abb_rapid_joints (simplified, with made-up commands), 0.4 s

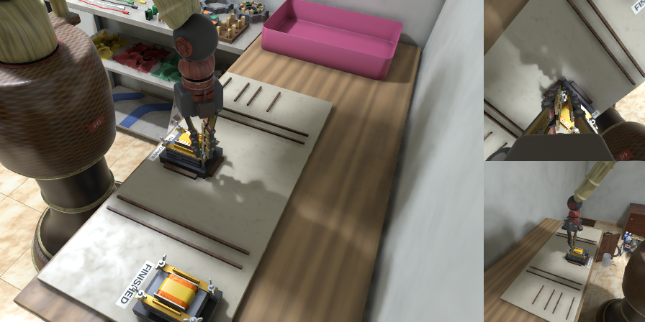R joints 3 16 38 93 0 32 38, 562 -25 102, 1 0 -100, -65 -76 0, 12. Torso joints 264. Base. Camera 875 -547 692, -26 64 -72, 91 41 4
MoveAbsJ [2.8,15.8,38.4,93.0,0.1,32.2,38.0], v10, fine, tool0;
g_MoveTo 12.0;
Set_torso [263.9];
Set_base [0.0,0.0,0.0];

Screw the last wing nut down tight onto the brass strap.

MoveAbsJ [2.4,15.2,38.7,93.7,0.1,31.8,38.4], v20, fine, tool0;
